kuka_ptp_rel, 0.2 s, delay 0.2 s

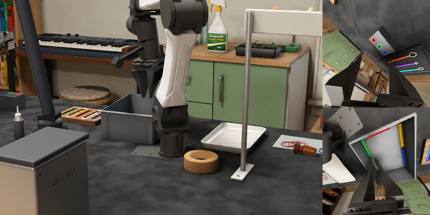R joints 34 -19 120 77 99 51, 191 -200 117, 10 -11 -99, 29 95 -8, 21. L joints -12 -13 117 52 78 16, 334 311 127, 43 -12 -89, -36 88 -29, 75. Camera -1181 -570 480, 94 22 -27, 23 -97 0

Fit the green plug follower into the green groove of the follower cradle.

R: PTP_REL {A1 2.29, A2 0.39, A3 0.31, A4 0.23, A5 0.57, A6 -0.27}
